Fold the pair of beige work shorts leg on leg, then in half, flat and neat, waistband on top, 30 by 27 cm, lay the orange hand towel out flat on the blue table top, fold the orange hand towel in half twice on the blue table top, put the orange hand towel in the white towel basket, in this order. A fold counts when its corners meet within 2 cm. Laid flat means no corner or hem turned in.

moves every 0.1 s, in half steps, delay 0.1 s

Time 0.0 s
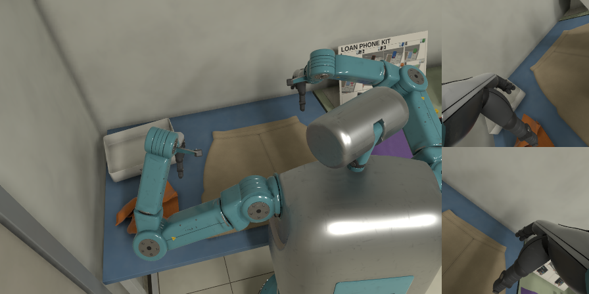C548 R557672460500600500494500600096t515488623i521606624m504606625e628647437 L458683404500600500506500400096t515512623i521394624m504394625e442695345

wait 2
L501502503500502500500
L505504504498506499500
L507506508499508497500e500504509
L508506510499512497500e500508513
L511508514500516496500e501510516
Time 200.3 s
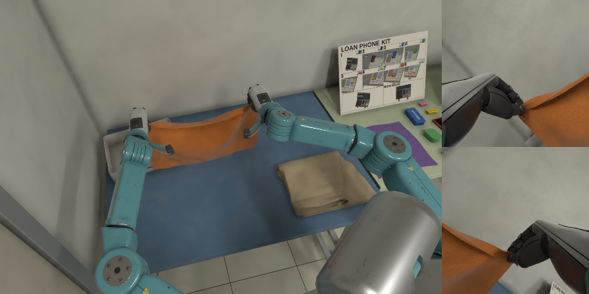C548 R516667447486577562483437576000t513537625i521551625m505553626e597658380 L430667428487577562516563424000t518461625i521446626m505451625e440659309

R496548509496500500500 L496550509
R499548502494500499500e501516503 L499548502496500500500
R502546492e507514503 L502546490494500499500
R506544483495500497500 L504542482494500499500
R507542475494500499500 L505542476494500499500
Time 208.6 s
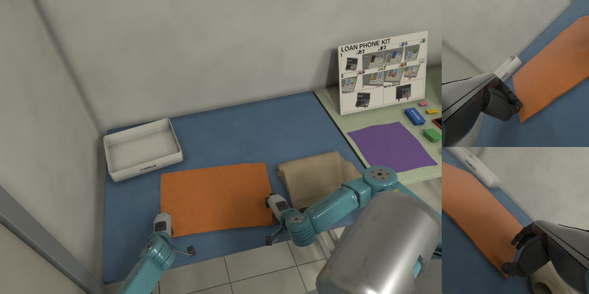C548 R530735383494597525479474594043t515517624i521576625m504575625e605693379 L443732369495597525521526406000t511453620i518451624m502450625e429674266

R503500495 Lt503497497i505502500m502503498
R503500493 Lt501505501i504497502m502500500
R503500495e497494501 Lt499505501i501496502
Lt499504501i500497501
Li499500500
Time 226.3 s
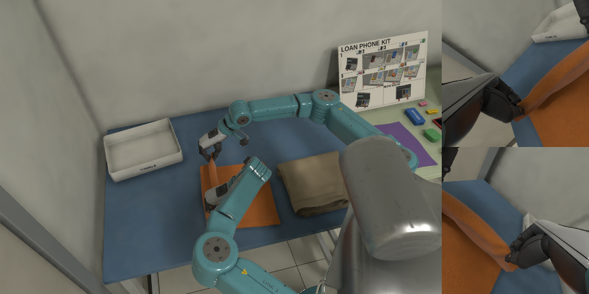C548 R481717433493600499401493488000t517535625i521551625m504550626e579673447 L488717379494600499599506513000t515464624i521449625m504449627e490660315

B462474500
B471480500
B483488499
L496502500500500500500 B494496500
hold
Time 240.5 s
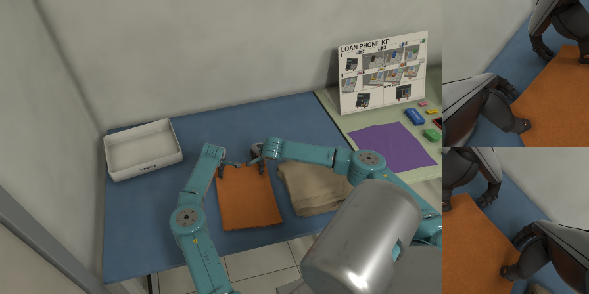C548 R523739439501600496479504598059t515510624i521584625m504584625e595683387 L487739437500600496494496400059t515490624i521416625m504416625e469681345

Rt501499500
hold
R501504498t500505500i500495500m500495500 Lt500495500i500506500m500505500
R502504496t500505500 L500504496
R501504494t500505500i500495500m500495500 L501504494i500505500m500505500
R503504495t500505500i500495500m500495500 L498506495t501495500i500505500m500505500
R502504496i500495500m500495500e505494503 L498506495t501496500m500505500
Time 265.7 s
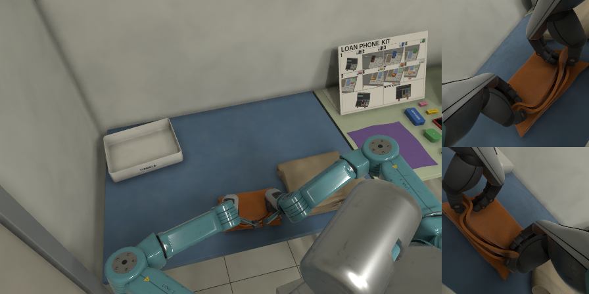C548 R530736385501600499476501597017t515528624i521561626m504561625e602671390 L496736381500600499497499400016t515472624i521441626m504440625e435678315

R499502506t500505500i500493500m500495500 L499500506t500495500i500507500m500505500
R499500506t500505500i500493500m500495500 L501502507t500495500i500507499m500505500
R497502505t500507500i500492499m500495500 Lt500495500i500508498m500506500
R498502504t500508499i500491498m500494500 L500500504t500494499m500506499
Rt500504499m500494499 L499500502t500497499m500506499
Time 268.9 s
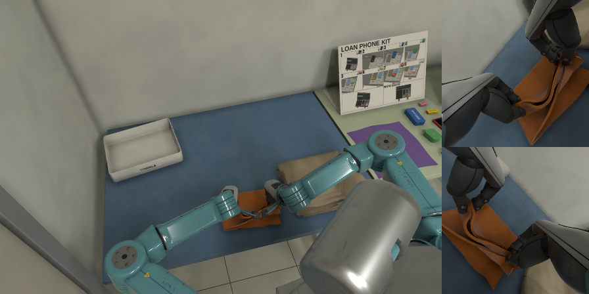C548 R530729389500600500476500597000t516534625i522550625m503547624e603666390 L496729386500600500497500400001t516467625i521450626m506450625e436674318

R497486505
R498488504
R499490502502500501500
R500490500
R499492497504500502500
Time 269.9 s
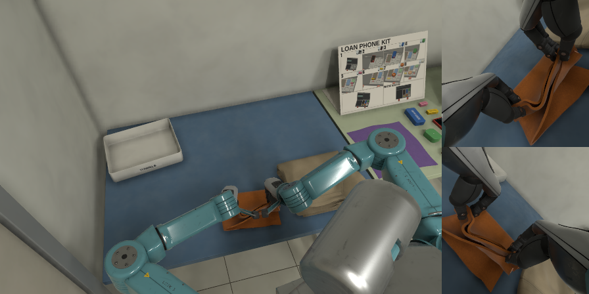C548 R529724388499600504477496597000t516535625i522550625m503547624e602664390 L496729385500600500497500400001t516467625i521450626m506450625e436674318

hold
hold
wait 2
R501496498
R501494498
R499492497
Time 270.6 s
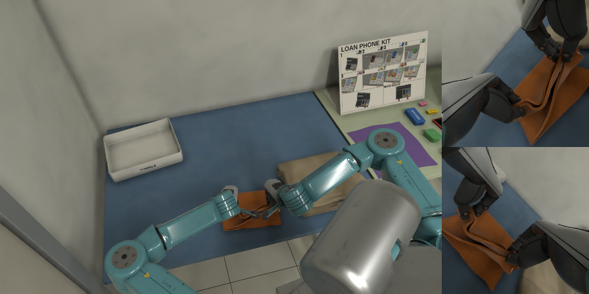C548 R529724387499600505477495597000t516535625i522550625m503547624e602664390 L496729386500600500497500400001t516467625i521450626m506450625e436674318

R499492497
R499492497e496488498
R499494497
hold
R501498498
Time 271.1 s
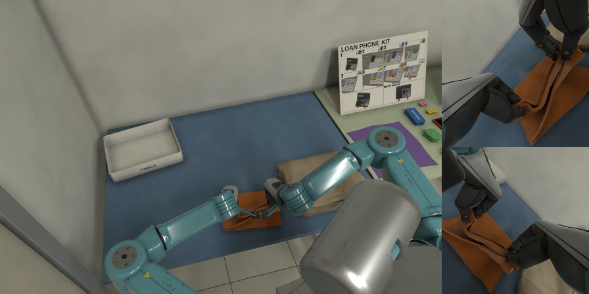C548 R529722387499600505477495597000t516535625i522550626m503547624e601662390 L496729386500600500497500400001t516467625i521450626m506450625e436674318

hold
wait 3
R500506500
R502512501
R502516501502500501500
R503520499
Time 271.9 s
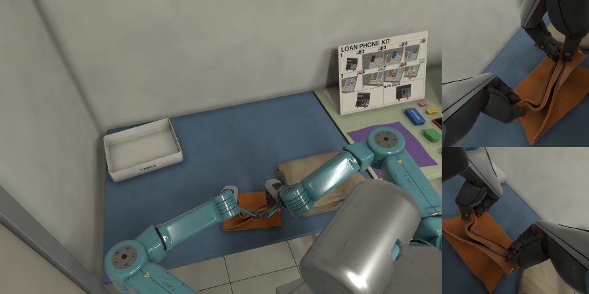C548 R529724387498600505477494597000t516535625i522550626m503547624e601663390 L496729386500600500497500400001t516467625i521450626m506450625e436674318

R501522498503500499500
R501522498503500499500
R503522499502500501500
R503520499502500501500
R502518501502500501500
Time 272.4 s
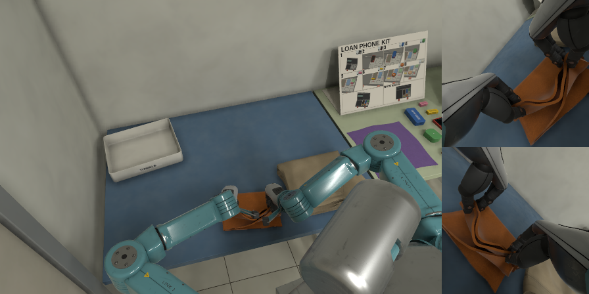C548 R530730386498600507477492597000t516535625i522550626m503547624e601667390 L496729386500600500497500400001t516467625i521450626m506450625e436674318

R500514500
R500508500502500501500
hold
hold
R502500496t505541479
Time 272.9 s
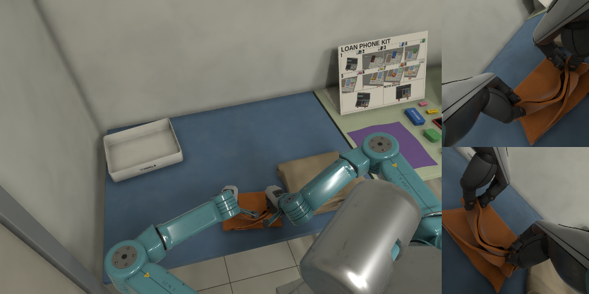C548 R530731387498600509477491597000t516535625i522550626m503547624e600668390 L496729385500600500497500400001t516467625i521450626m506450625e436674318

R503500495t503531486i497482491m502496496
R503500495t501510496i499501499m501508500
R501500494t499494499i499515501m501518501
R501502494t499491499i499515499m501516500
R501500494t500489500i499516498m501513500
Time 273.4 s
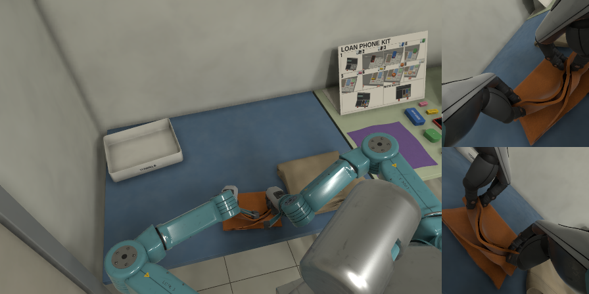C548 R530732385498600509477491597015t515531624i521561626m504563625e600669390 L496729386500600500497500400001t516467625i521450626m506450625e436674318

R503500495t500494500i500507499m500505500
R503500495t500499501i500502501m500501501
Ri500498501
Rt500501500m500499500
hold
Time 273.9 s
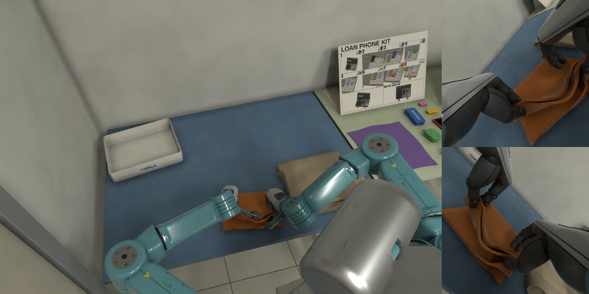C548 R530732384498600509477491597025t515527624i521567625m504567625e600669390 L496729386500600500497500400001t516467625i521450626m506450625e436674318

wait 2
R499498502
R498496504
R497496505
R499496506e500490500
R499496506
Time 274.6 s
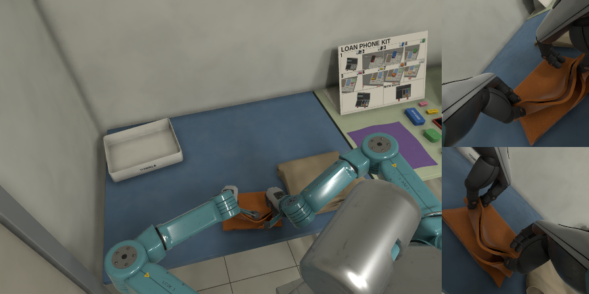C548 R530731385498600509477491597025t515527624i521567625m504567625e600669390 L496729386500600500497500400001t516467625i521450626m506450625e436674318

R498494508
R497494507 L500500500
R497494505
R498496504
R500496504
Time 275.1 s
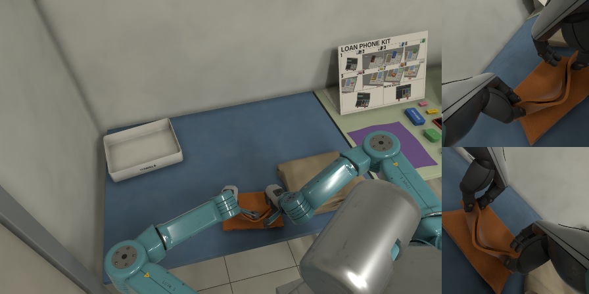C548 R530730386498600509477491597025t515527624i521567625m504567625e600667390 L496729386500600500497500400001t516467625i521450626m506450625e436674318

hold
R499500502
hold
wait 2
L501506498503500499500
L502512496504500500500
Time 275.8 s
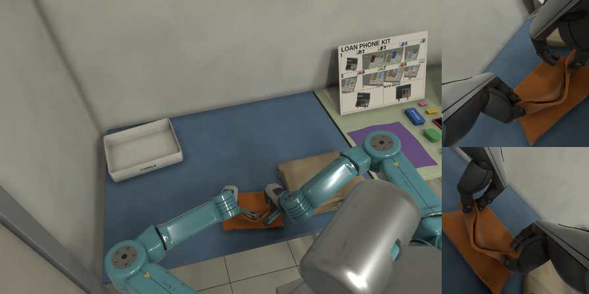C548 R530729387498600509477491597025t515527624i521567625m504567625e601667390 L496729386500600500497500400001t516467625i521450626m506450625e436675317

L500516496506500501500
L500518496507500499500
L500518496507500499500
L502514496507500499500
L502508496
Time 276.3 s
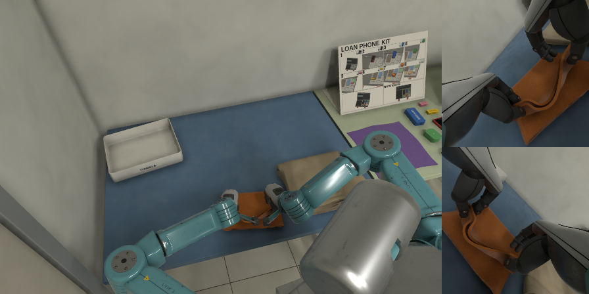C548 R529729387498600509477491597025t515527624i521567625m504567625e601667390 L496733385500600505498505400001t516466625i521450626m506450625e435678316

L501504498
hold
hold
hold
R502502496t500494500i500506500m500506500 L499498497t503465484i497522489m499509495
R502504492t500488500i500512500m500512500 L500498496t500488496i499500499m498491500
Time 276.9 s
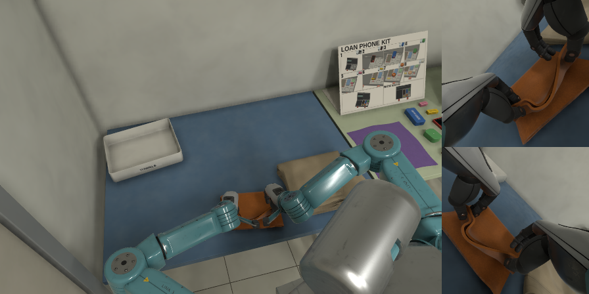C548 R530729387498600509477491597025t515526624i521567625m504567625e601667390 L496734384501600507497507400001t516466625i521450626m506450625e435679315

R501504489t500484500i500516500m500516500 L500498496t499517500i500474501m499470501
R501504489t500486500i500514500m500514500 L501498494t499528500i500465500m500466501
R502504490m500508500 L499498493t500531500i500468498m501474500
R502504492 L499498493t500516499i500484498
R502504492 L498498495t500504499i500496499
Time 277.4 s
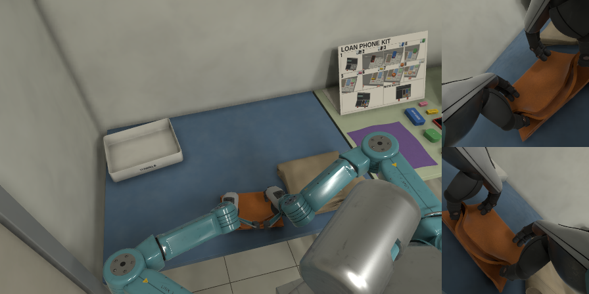C548 R530730384498600509477491597063t515508624i521586626m504586625e600668390 L496733383501600507497507400062t515492625i521415626m504415626e434679314

R502504490 L500498496t500499500
R502502490 L501498494
R502502492 L501498494
R502502492 L501498494
R502502490 L501498494
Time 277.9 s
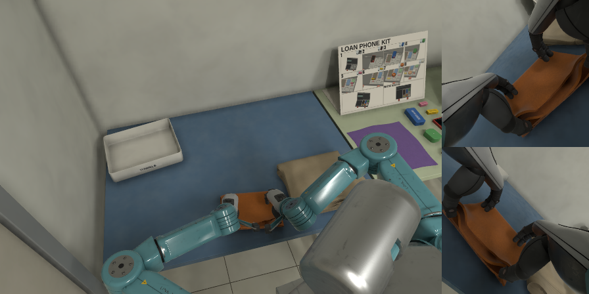C548 R530731382498600509477491597064t515507624i521587626m504586625e599669390 L496733381501600507498507400065t515493624i521413625m504413626e434678313

R501500489 L501498494
R501500489 L499498493
R502500492
R502498492 L501498494
R502498490 L501498494
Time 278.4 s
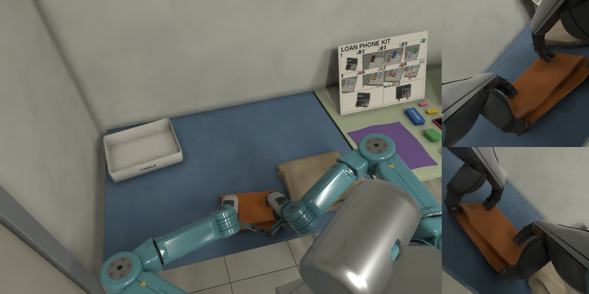C548 R531731380498600509477491597064t515507624i521587626m504586625e598669389 L496733380501600507497507400065t515493624i521413625m504413626e433678312

R502498490 L499498493
R502498490 L498498495
R502496492 L500496496
R500488496e496486498 L502488496
R500480500 L501478498
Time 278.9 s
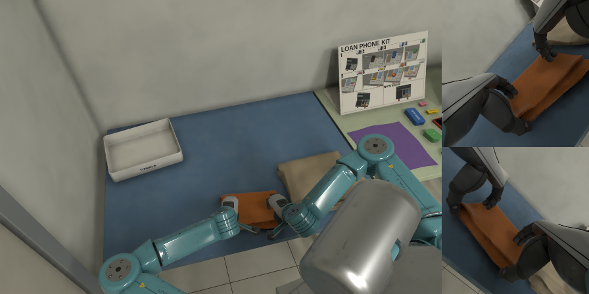C548 R531731377498600509477491597064t515507624i521587626m504586625e597669389 L496732378501600507498507400065t515493624i521413625m504413626e433678311

R499472502 L500470500
R499470502 L500466500
R499470502 L500466500e499474502
R499472502 L500468500
R501478503 L500476500
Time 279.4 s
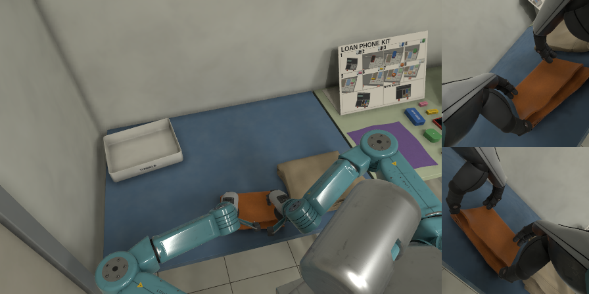C548 R531724377498600509477491597064t515507624i521587626m504586625e598664389 L496724378501600507497507400065t515493624i521413625m504413626e432674311

R499486502 L500486500
L500492500
R500498500
hold
hold
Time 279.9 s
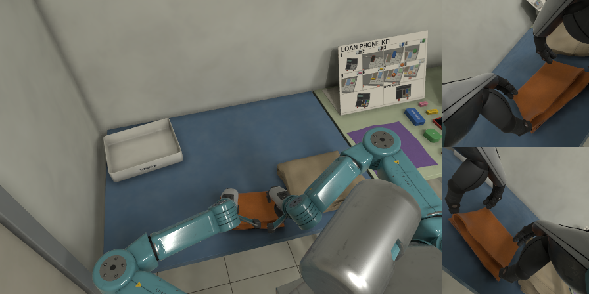C548 R531721378498600509477491597064t515507624i521587626m504586625e598663389 L496721378501600507497507400065t515493624i521413625m504413626e432671311

hold
R499508497500502500500t500504500i500496500m500496500
R500516496502504501500
R500524496504504500500t500502500i501500500m500499500
R498528495506504501500t500509500i500496500m500498500
R498532495506506501500t500501500i500499500m500499500
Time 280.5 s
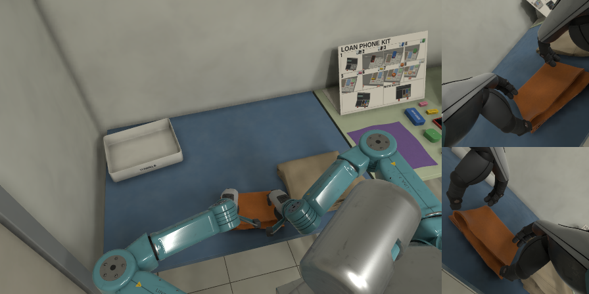C548 R531725377498599511480488597056t515512624i521584626m504583625e595666389 L496721378501600507497507400065t515493624i521413625m504413626e432671311

R500534496506506501500t500506500i500495500m500497500e478518494
R501534498504506502500t500497500i500501500m500499500e485516495
R498532499504504502500i500501500m500501500
R499532502m500501500
R501530503
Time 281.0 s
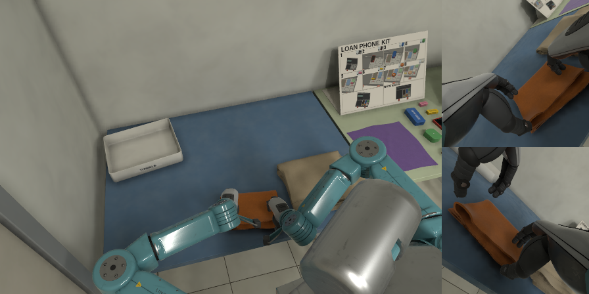C548 R531734377498599515484485597055t515512624i521582626m504582625e592671388 L496721378501600507497507400065t515493624i521413625m504413626e432671311

R499526502
R499520502
R499510502
hold
R500502500
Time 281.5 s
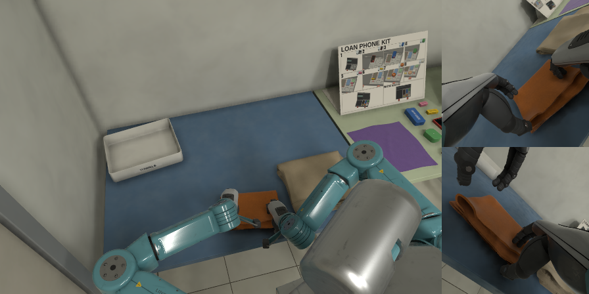C548 R531738377497599515484484597055t515512624i521582626m504582625e592673387 L496721378501600507497507400065t515493624i521413625m504413626e432671311

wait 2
R499502502t500505500i500495500m500495500
R499502506502500501500
R498500508500500500500t500505500i500495500m500495500
R499498506498500499500t500504500i500495500m500495500
R499498506494500499500t500504500i500494500m500495500
R498500508492500498500t500504500i500494500m500495500
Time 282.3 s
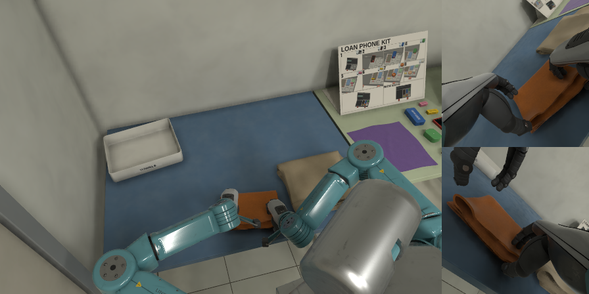C548 R530738379498599515484485597043t515518624i521576626m504576625e593673388 L496721378501600507497507400065t515493624i521413625m504413626e432671311

R498500508490500498500t500504500i500494500m500495500
R498498508487500499500t500504500i500494500m500495500
R498498508486500498500t500504500i500493500m500495500
R498498510487500499500t500504500i500493499m500495500e514490504
R498500508492500498500t500505500i500493499m500495500
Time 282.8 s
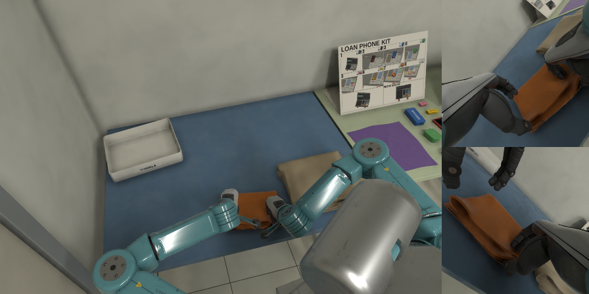C548 R530737380499600505484495599029t515523625i521567626m504568625e596672389 L496721378501600507497507400065t515493624i521413625m504413626e432671311

R499500506t500505500i500493500m500496501
R499502506t500505500i500495500m500496500
R499502506t500505500i500494500m500495500
R499502506t499505500i500493500m500495500
R499502506t499506500i500494500m500495500
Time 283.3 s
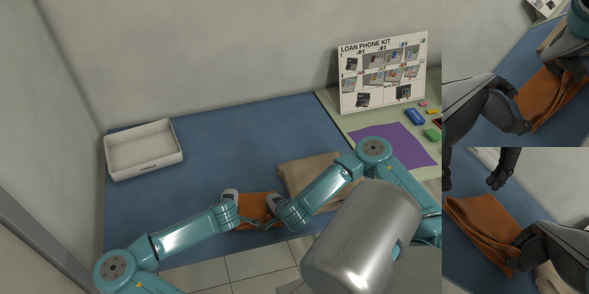C548 R530737382500600502484498599015t516530625i521559626m504561625e597671389 L496721378501600507497507400065t515493624i521413625m504413626e432671311

R499502506t499507499i500492499m500495500
R499502506t500506499i500492499m500494500
R499502506t500503499i500492498m500494499
Ri500493498m500493499
Rm500493499
